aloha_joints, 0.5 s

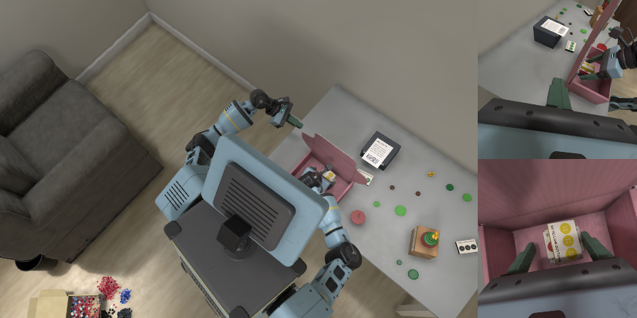R joints 60 -3 -80 75 17 -77 -110, 480 97 37, 51 7 -86, 13 -99 0, 89. L joints 36 41 -12 86 -91 73 -59, 529 297 169, 35 -73 -59, -90 -43 -1, 0. Torso joints 500. Base. Camera 53 -243 1689, 12 36 -92, 76 -63 -15
[0.633, 0.716, -0.217, 1.505, -1.587, 1.275, -1.035, 0.00, 1.039, -0.049, -1.396, 1.301, 0.299, -1.340, -1.914, 0.81, 0.500, 0.000, 0.000, 0.000]

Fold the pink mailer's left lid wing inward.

[0.649, 0.638, -0.268, 1.537, -1.681, 1.232, -0.965, 0.00, 1.017, -0.068, -1.402, 1.225, 0.313, -1.291, -1.930, 0.91, 0.500, 0.000, 0.000, 0.000]
